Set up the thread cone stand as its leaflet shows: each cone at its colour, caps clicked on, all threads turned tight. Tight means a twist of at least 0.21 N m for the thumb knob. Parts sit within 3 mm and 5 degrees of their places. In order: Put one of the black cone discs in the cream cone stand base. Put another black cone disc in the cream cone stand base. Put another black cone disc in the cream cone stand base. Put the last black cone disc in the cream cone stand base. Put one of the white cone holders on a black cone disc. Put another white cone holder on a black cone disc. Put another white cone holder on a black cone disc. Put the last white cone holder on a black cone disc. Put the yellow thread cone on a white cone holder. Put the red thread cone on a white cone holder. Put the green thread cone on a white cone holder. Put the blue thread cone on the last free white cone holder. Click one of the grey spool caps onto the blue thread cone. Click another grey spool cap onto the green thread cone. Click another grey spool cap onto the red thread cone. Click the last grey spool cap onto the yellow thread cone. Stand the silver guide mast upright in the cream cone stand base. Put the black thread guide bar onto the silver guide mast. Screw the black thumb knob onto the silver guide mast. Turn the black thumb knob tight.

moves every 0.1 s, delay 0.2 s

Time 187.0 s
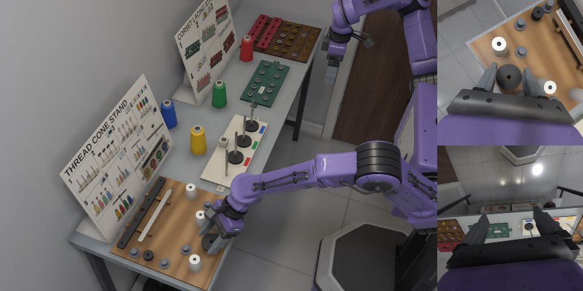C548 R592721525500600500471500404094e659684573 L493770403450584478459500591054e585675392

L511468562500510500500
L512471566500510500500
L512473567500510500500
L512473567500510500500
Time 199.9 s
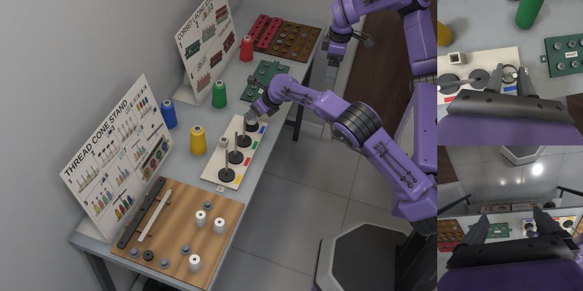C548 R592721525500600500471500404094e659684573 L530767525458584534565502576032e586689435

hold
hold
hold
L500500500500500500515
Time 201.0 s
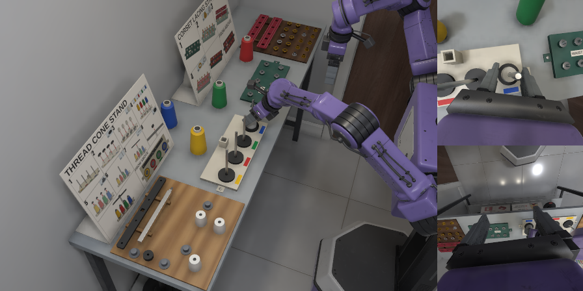C548 R592721525500600500471500404094e659684573 L530770525458584534565502576047e585690436

L518480474500497500500
L521475462500496500500
L516477448500495500500
L508482438500495500500e517462458
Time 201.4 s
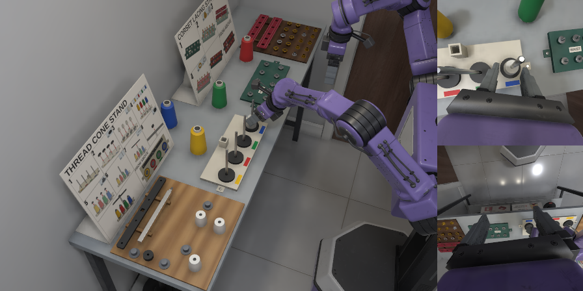C548 R592721525500600500471500404094e659684573 L533768521458584534564502576047e587685433

L498488431500495499500e513469455
L490493429500495499500e509476454
L483495429499494499500
L478496429499494499500
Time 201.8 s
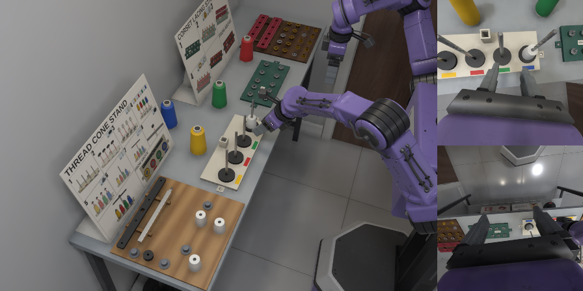C548 R592721525500600500471500404094e659684573 L536761500455584532560501580047e593672421

L474496431499494499500
L470497432500495500500
L466496434500495500500e495502454
L463497436500495500503e494506456
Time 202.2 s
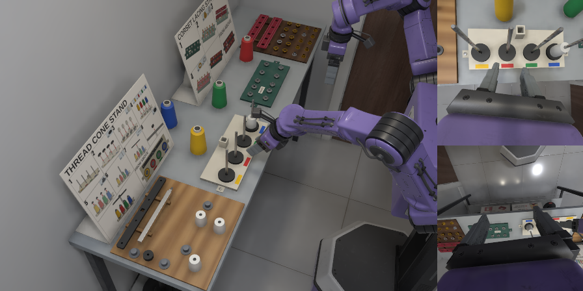C548 R592721525500600500471500404094e659684573 L529759478454584529555501584047e594668405

L460497439500494499500e492510459
L457497441500494499500
L454497443500494500500
L451496444500494500500
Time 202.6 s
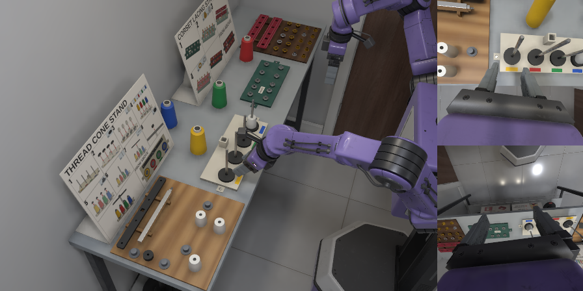C548 R592721525500600500471500404094e659684573 L517758458453584527550500587050e592669390

L449496447500494500500
L448497449500494500500
L450499453500495500500
L454501458500495500500e485520491
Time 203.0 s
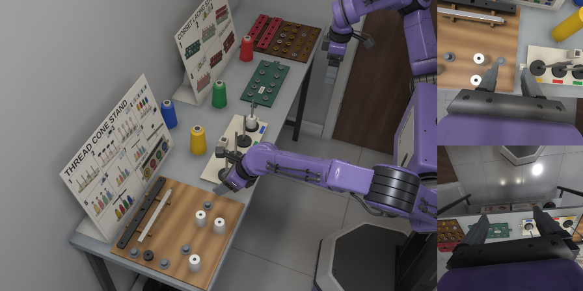C548 R592721525500600500471500404094e659684573 L501757440452584524544500590050e587676378

L466508470e487516498
L479514482499497501500e490511502
L491514492e493507502
Le497502502
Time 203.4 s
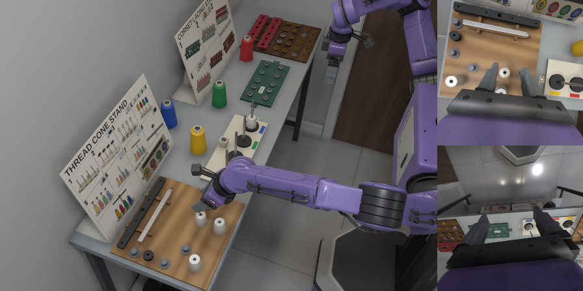C548 R592721525500600500471500404094e659684573 L488757428451584522540499591050e582683374

hold
hold
hold
hold
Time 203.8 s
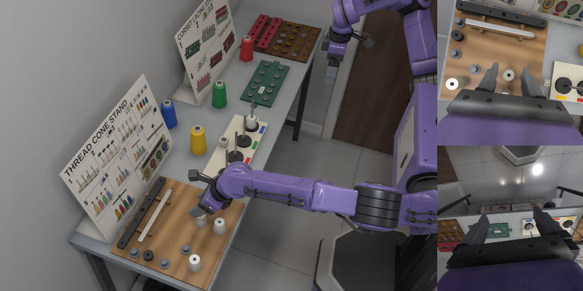C548 R592721525500600500471500404094e659684573 L486761426450584521539501592050e581684374

hold
L501508501501500500500
L502517501
L502527501
L501531501
L500528501
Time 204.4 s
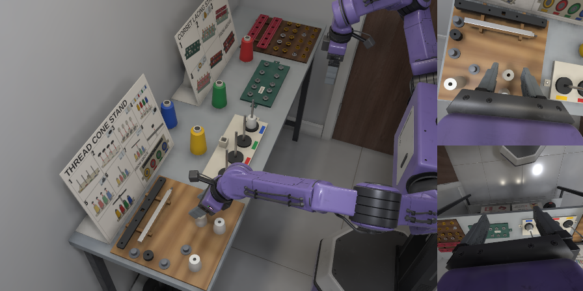C548 R592721525500600500471500404094e659684573 L486762426450584521539500592050e580685374

L500523500
L500514500
hold
hold
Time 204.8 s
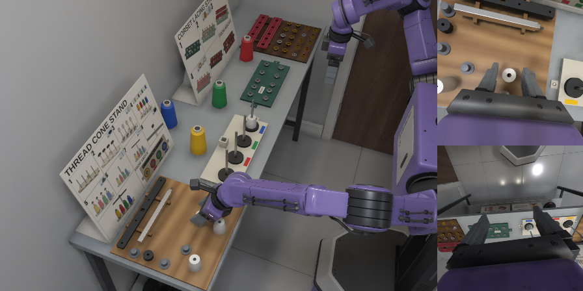C548 R592721525500600500471500404094e659684573 L486772426450584521539500592050e578688376

hold
hold
L501499500500499500478
hold
hold
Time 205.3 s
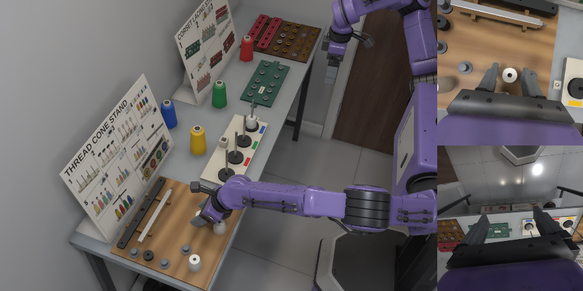C548 R592721525500600500471500404094e659684573 L486774426450584521539500592050e577688376

L500500500
hold
L500500500500500500494
hold
hold
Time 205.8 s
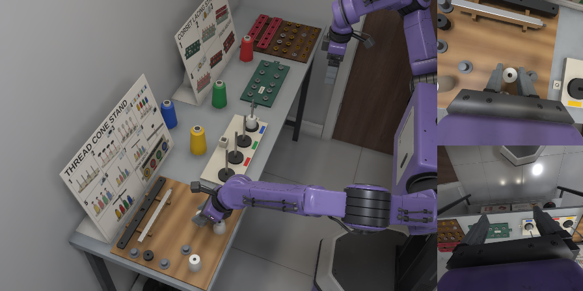C548 R592721525500600500471500404094e659684573 L486774426450584521538500592032e577688376

L501490501500500500505
L504480504
L513470512
L525465522
L535464533e523469513
L542466541e525467519
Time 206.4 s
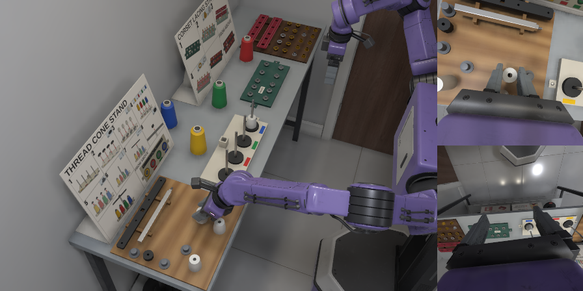C548 R592721525500600500471500404094e659684573 L488769427450584521538500592033e579686376

L544469547e524468524
L543470550e523472525
L540470553e521476527
L537469555e519481529
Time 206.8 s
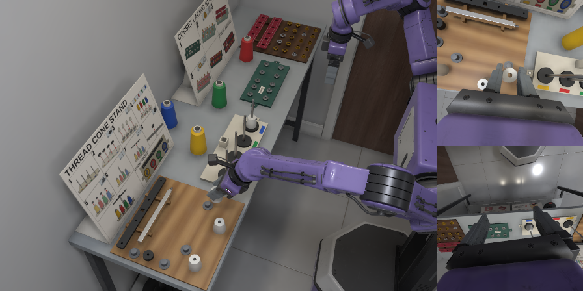C548 R592721525500600500471500404094e659684573 L500758439449584521538500592033e587675381

L533469558e516484531
L529468560e513488533
L525469561e510491535
L521468562e507495537
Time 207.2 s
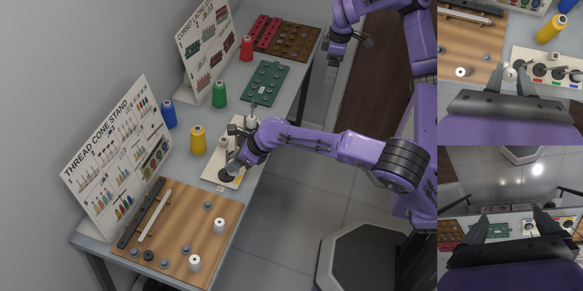C548 R592721525500600500471500404094e659684573 L512748457450584521538500593033e593668390

L517469564e504499540
L513469565e502503543
L509470566e500508547
L506473566e498513548
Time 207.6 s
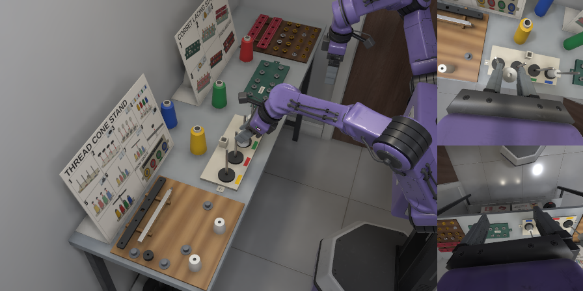C548 R592721525500600500471500404094e659684573 L519737477450584520538500593033e596666402

L503489559e495517546
L501507549e494519540
L500521531
L500525516
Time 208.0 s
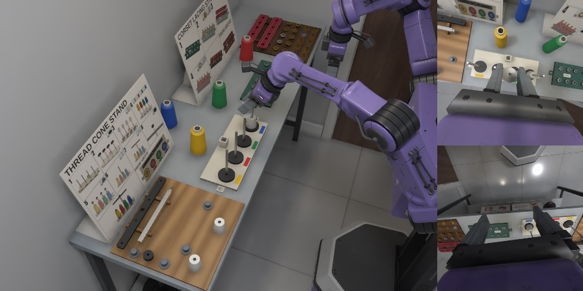C548 R592721525500600500471500404094e659684573 L521729496450584520538500593032e595670418

L499519505
L500511501
hold
hold
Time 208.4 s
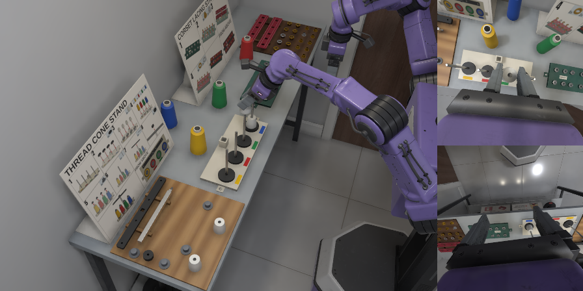C548 R592721525500600500471500404094e659684573 L521736506450584521538500592032e593674425

hold
L500500499
hold
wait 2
L500505499
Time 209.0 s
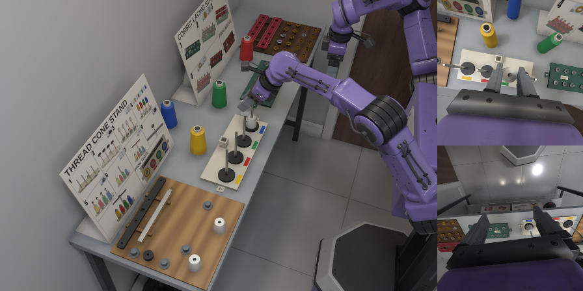C548 R592721525500600500471500404094e659684573 L521737506450584521538500592032e593674425

L501509499
L501513499
L500514499
L500517500
L500522500
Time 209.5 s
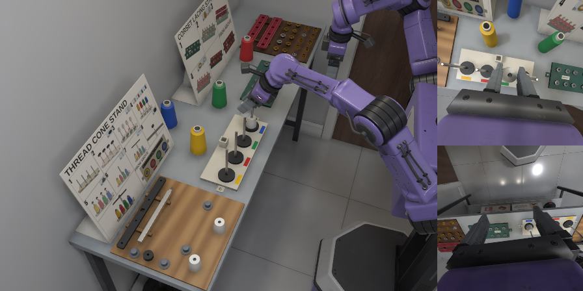C548 R592721525500600500471500404094e659684573 L522739506450584521538500592032e593674425

L500531500
L500540500
L500547500e495511512
L500551500e495513514
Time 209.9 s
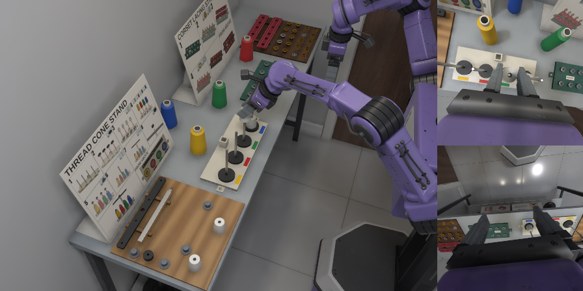C548 R592721525500600500471500404094e659684573 L521746506450584521538500592032e592676426

L500548500e496513514
L500542499e496512512
L500532500e497510510
L500523500
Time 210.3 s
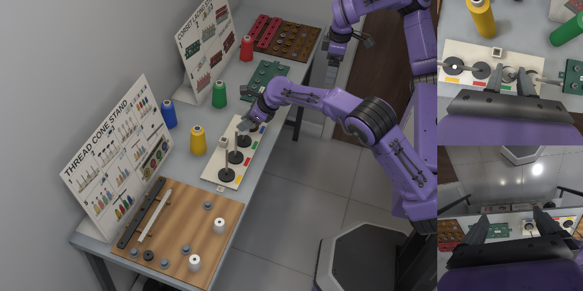C548 R592721525500600500471500404094e659684573 L521761506450584521538500592033e590680430

L500513500
hold
hold
hold
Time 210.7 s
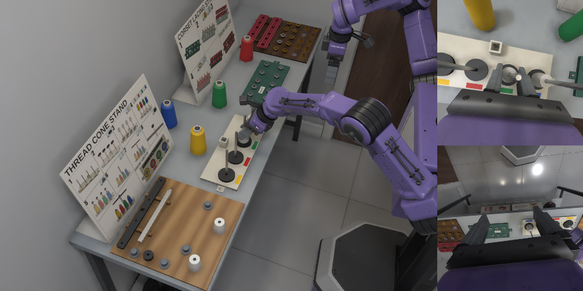C548 R592721525500600500471500404094e659684573 L521770506450584521538500592032e589683433

hold
L500500500500500500514
hold
hold
hold
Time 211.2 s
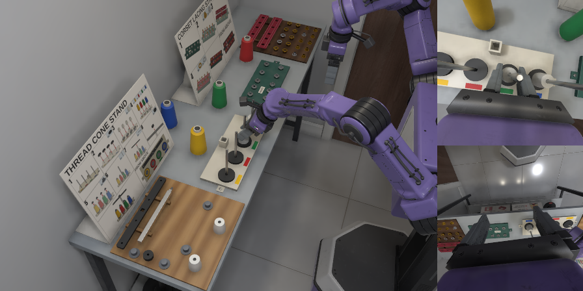C548 R592721525500600500471500404094e659684573 L521771506450584521538500592038e589683433

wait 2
L507494496
L514488490
L520479477
L521474465
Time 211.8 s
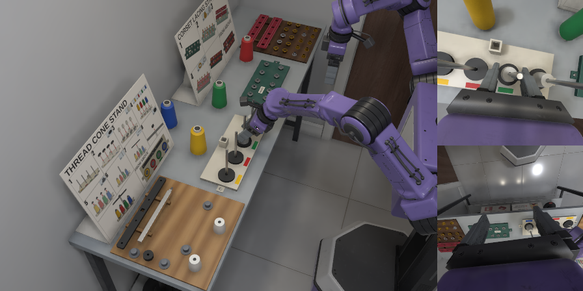C548 R592721525500600500471500404094e659684573 L522770505450584521538500592046e589682433

L511476450
L498482440e509474454
L485489434e501482451
L478493432e497488450
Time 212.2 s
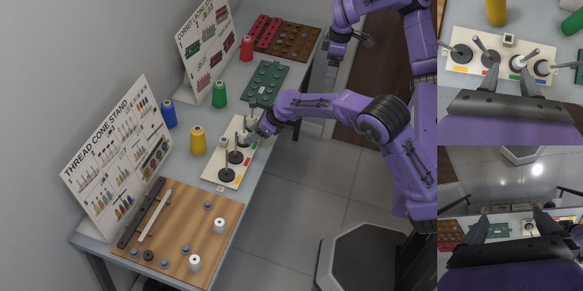C548 R592721525500600500471500404094e659684573 L528763496449584521538500592046e594673425

L475495432e494493449
L474496432500500499503e493497448
L473496432
L472496432
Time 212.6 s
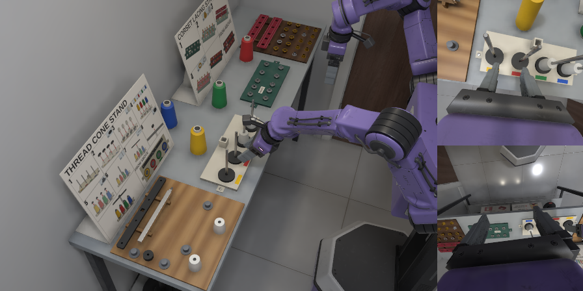C548 R592721525500600500471500404094e659684573 L522760475450584521538500592046e594668409

L473496432
L473495432
L473496432e500513449
L473496433
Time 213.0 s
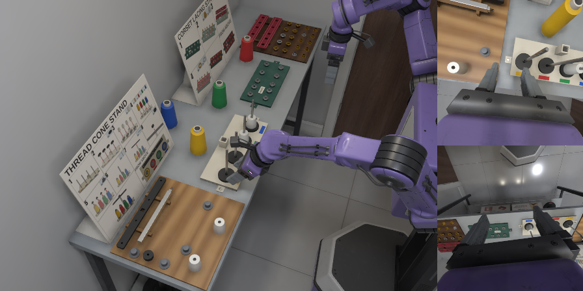C548 R592721525500600500471500404094e659684573 L512758450450584522539499592049e592669391

L474498436
L476500442
L483509457
L490515474
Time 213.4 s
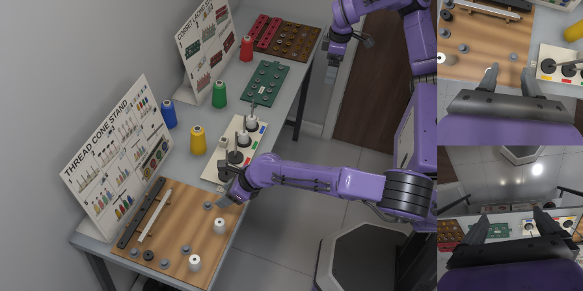C548 R592721525500600500471500404094e659684573 L504757431450584522539499592049e592674374

L496515488
hold
hold
hold
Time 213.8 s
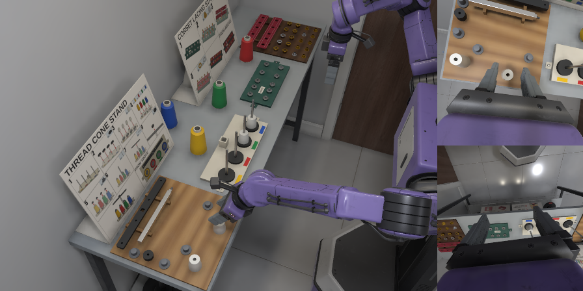C548 R592721525500600500471500404094e659684573 L500761420450584522539499592049e591678367

hold
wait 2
L501508501499501501500
L501516500
L501525500e492500510
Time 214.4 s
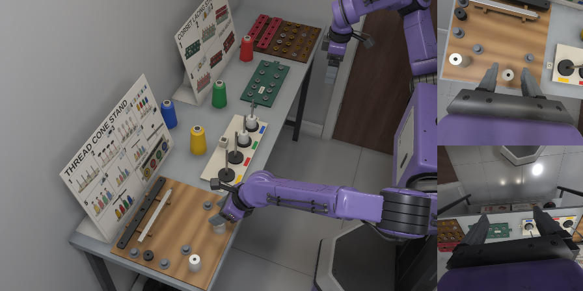C548 R592721525500600500471500404094e659684573 L500761420450584521538499592049e591679367

L501529500e490501512
L501527500e490502512
L501522500e492503509
L501513500e495502505
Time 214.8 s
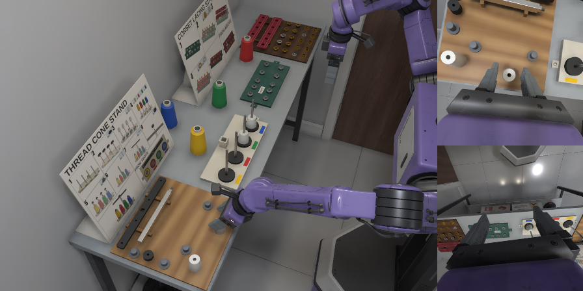C548 R592721525500600500471500404094e659684573 L500769420450584521539501592049e589679369

Le497501503
L500502500
hold
hold
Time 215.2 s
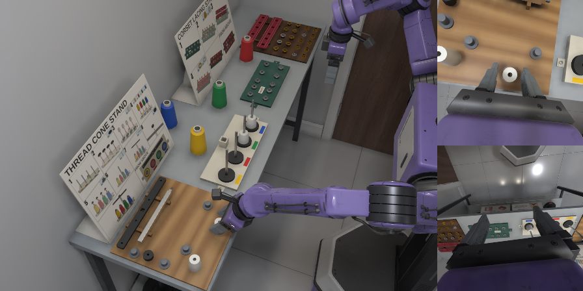C548 R592721525500600500471500404094e659684573 L500773420450584521539500592049e587679372

L500500500500500500478
hold
hold
hold
hold
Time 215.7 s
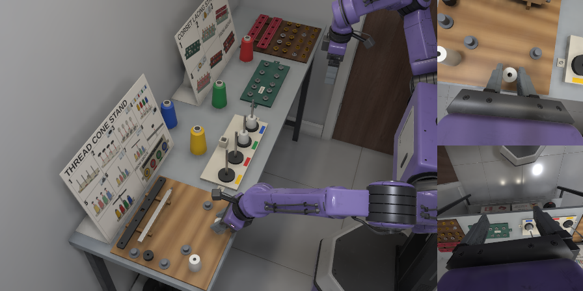C548 R592721525500600500471500404094e659684573 L500774420450584521539500592032e586680372

L500500500500500500495
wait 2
L505495506
L512489513
L520481524
L527475534
L530469543
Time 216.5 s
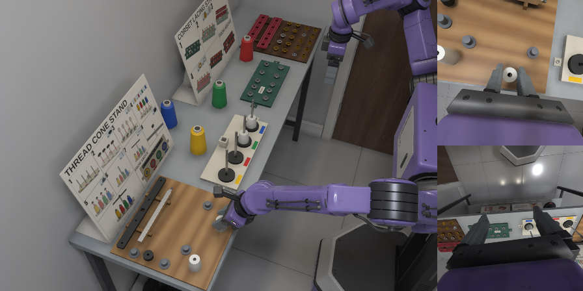C548 R592721525500600500471500404094e659684573 L501772421450584521539500592032e587678372

L530465549
L527464553
L524464555e515483528
L519464558
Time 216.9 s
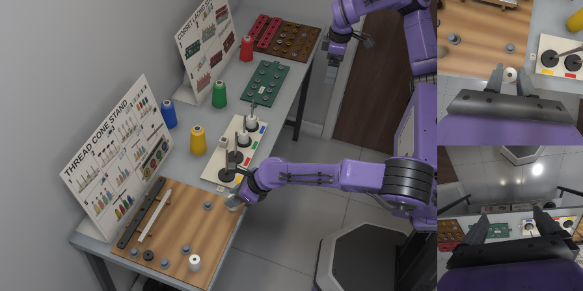C548 R592721525500600500471500404094e659684573 L510763434449584521539501592032e593671379

L514463560
L509464561
L504464562
L499465562
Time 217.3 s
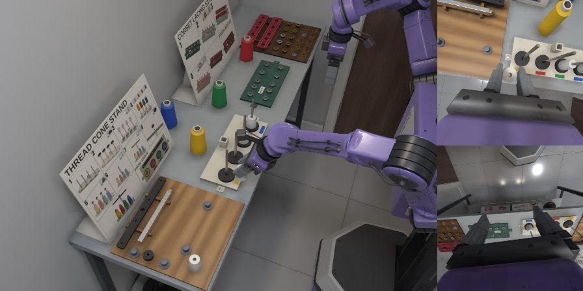C548 R592721525500600500471500404094e659684573 L517750454450584521539501592032e597666388

L496467562
L492470560e492508542
L491475554
L492490540
